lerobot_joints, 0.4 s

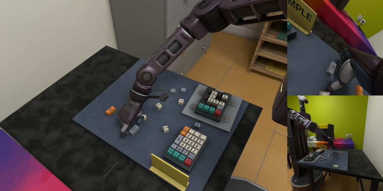R joints 65 18 -114 68 114 -22 -53, 467 27 28, 0 1 -100, 14 99 1, 31, tips 12 10 91, 13 69 91, 6 37 62, -8 34 55, -17 33 50. Torso joints 656. Base. Camera 152 353 665, 43 -54 -72, -82 -56 -6
{"j1.pos": 64.8, "j2.pos": 18.2, "j3.pos": -113.7, "j4.pos": 68.1, "j5.pos": 113.6, "j6.pos": -22.0, "j7.pos": -53.3, "grip.pos": 38, "thumb_x.pos": 12.2, "thumb_y.pos": 9.7, "thumb_z.pos": 90.7, "index_x.pos": 13.0, "index_y.pos": 69.5, "index_z.pos": 91.3, "middle_x.pos": 5.6, "middle_y.pos": 36.7, "middle_z.pos": 61.9, "ring_x.pos": -7.9, "ring_y.pos": 33.8, "ring_z.pos": 55.4, "little_x.pos": -17.5, "little_y.pos": 32.9, "little_z.pos": 50.0, "t1.pos": 656.3, "forward.pos": 0.0, "left.pos": 0.0, "turn_left.pos": 0.0}

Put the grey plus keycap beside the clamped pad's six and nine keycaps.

{"j1.pos": 62.8, "j2.pos": 17.7, "j3.pos": -112.1, "j4.pos": 65.7, "j5.pos": 114.0, "j6.pos": -22.8, "j7.pos": -55.9, "grip.pos": 30, "thumb_x.pos": 12.4, "thumb_y.pos": 13.2, "thumb_z.pos": 90.7, "index_x.pos": 13.0, "index_y.pos": 64.5, "index_z.pos": 91.3, "middle_x.pos": 5.6, "middle_y.pos": 36.7, "middle_z.pos": 60.9, "ring_x.pos": -7.9, "ring_y.pos": 33.8, "ring_z.pos": 54.4, "little_x.pos": -17.5, "little_y.pos": 32.9, "little_z.pos": 49.0, "t1.pos": 656.3, "forward.pos": 0.0, "left.pos": 0.0, "turn_left.pos": 0.0}
